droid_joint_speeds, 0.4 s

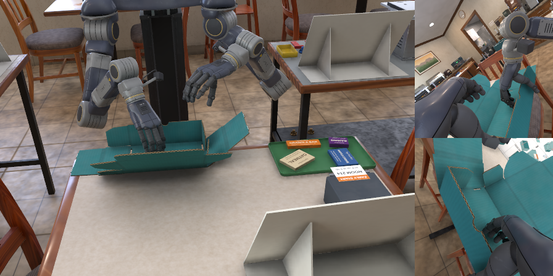R joints 15 35 -41 109 24 -99 8, 458 -51 775, -6 -4 -100, 85 52 -7, 79, tips 16 -1 125, 21 93 125, 4 93 125, -13 88 122, -27 90 109. L joints 60 46 -57 120 77 -70 -16, 440 99 902, 27 -40 -88, -51 71 -48, 83, tips 16 3 124, 21 -94 125, 4 -94 125, -12 -95 122, -28 -95 107. Torso joints 410. Base. Camera 1588 31 1428, -86 7 -50, 10 99 -4

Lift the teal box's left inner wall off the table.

[0.00, 0.00, 0.00, 0.00, 0.00, 0.00, 0.00, 0.19, 0.000, 0.000, 0.000, 0.000, 0.000, 0.000, 0.000, 0.000, 0.000, 0.000, 0.000, 0.000, 0.000, 0.000, 0.000, -0.55, 0.57, -0.10, -0.16, -0.35, -0.37, 0.83, 0.16, -0.003, -0.007, 0.000, 0.000, 0.000, 0.000, 0.000, 0.000, 0.000, 0.000, 0.000, 0.000, 0.000, 0.000, 0.000, 0.000, 0.000, 0.000, 0.000]
